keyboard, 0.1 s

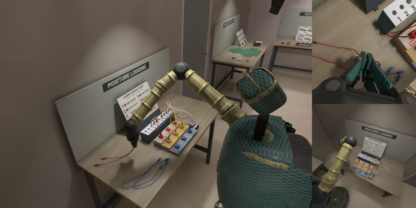R -202 1006 1114, -1 95 32, 100 1 0, 3. Base. Camera 1166, -2 52 86, 100 5 0

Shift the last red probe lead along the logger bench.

> d16 f18 k1 x3
